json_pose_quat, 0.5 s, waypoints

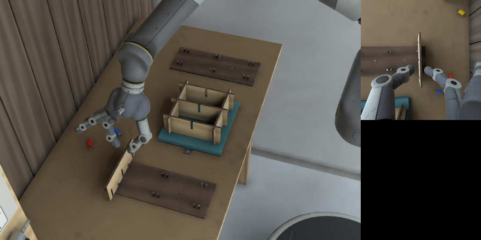R 686 232 986, 8 35 -93, 100 2 9, 23, tips 0 -28 176, 30 125 157, 0 19 178, -30 125 157. Base. Camera 131 965 2083, 30 -59 -74, -91 -42 -3
{"arm": {"position": [0.686, 0.232, 0.986], "rotation": [0.095, -0.684, -0.706, -0.156], "gripper": 0.023, "thumb": [0.000, -0.028, 0.176], "index": [0.030, 0.125, 0.157], "middle": [0.000, 0.019, 0.178], "ring": [-0.030, 0.125, 0.157]}, "base": [0.000, 0.000, 0.000]}

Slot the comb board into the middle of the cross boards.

{"arm": {"position": [0.691, 0.237, 0.982], "rotation": [0.101, -0.665, -0.721, -0.165], "gripper": 0.017, "thumb": [0.000, -0.023, 0.176], "index": [0.030, 0.124, 0.157], "middle": [0.000, 0.018, 0.177], "ring": [-0.030, 0.124, 0.157]}}
